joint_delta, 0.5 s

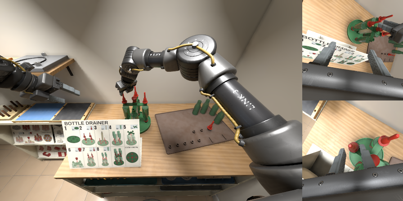R joints 110 -6 -116 63 -48 12 -48, 691 76 324, 40 30 -87, 59 -81 0, 34. L joints 130 58 -108 118 -61 13 -18, 537 286 434, 44 -37 -82, -1 -91 41, 76. Torso joints 857. Base. Head -9 40. Camera 135 -12 712, 75 -12 -65, -15 -99 0

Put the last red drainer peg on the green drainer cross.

R558656518718455451587500 B500500500
